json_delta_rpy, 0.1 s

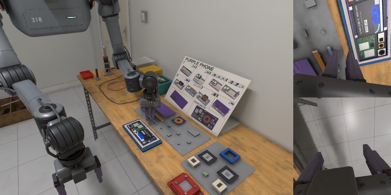R 598 -102 99, 0 0 -100, 0 -100 0, 94. L 374 288 53, 0 0 -100, -43 -90 0, 21. Base. Camera 973 -103 603, -73 45 -52, 53 85 -1

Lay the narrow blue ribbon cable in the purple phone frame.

{"left": {"position": {"x": -3.3, "y": 4.4, "z": -1.1}, "rotation": {"roll": 0.0, "pitch": 0.0, "yaw": 3.6}}}
